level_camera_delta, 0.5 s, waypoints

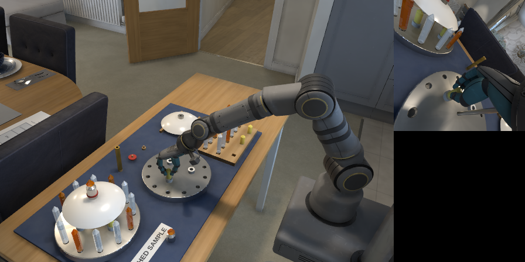R -62 712 750, 0 100 0, -98 0 22, 8, tips 14 30 103, 19 49 104, 4 52 105. Base. Camera 1607, 2 59 81, 100 -4 0

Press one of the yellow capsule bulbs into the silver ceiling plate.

R500500500500500500510t500493500i500506500m500506500 B500500500
